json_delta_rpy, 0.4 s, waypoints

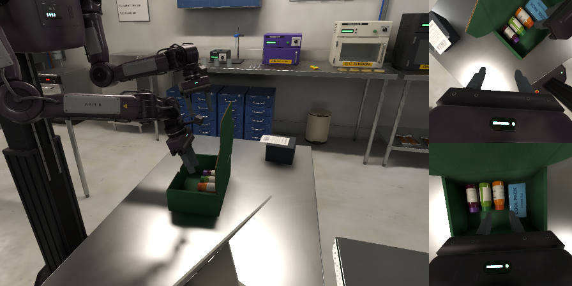R 537 -40 103, 36 0 -93, 1 -100 0, 38. L 520 157 226, 25 -11 -96, -77 -63 -12, 66. Base. Camera 760 -782 544, -18 89 -42, 98 19 -1

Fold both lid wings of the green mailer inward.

{"right": {"position": {"x": -2.4, "y": -22.2, "z": 33.6}, "rotation": {"roll": 1.6, "pitch": 1.7, "yaw": 0.0}, "grip": 0.37}, "left": {"position": {"x": 21.4, "y": -3.6, "z": 6.1}, "rotation": {"roll": 1.5, "pitch": 0.8, "yaw": -6.7}}}
